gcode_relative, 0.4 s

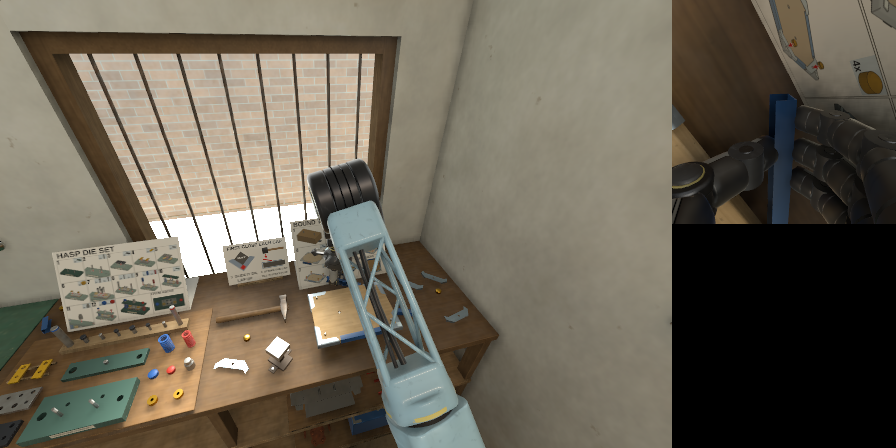R 802 13 64, 5 -4 -100, 88 -47 6, 7, tips 0 -15 174, 30 15 178, 0 15 178, -30 15 177. Base. Head -12 33. Camera 27 184 871, 82 -18 -55, -21 -98 0

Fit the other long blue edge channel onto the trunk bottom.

G91 G1 X-2.5 Y0.1 Z2.3 A0.0 B0.0 C0.0 S0.0
